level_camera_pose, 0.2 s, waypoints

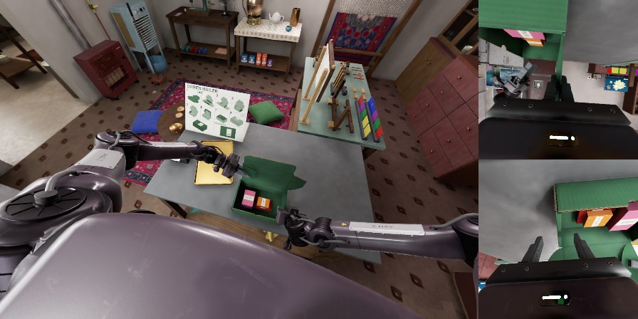R 219 720 212, 12 81 57, -97 -2 22, 60. L 50 680 374, 88 41 -26, 28 0 96, 8. Base. Head 20 56. Camera 1606, 1 83 56, 100 -1 0
R555680303512581557403498522060 L512670344588541474528500596008 B500500500 E500500

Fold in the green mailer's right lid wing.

R558679303504579562401496511060 L512670344588541475528500596005 E499500
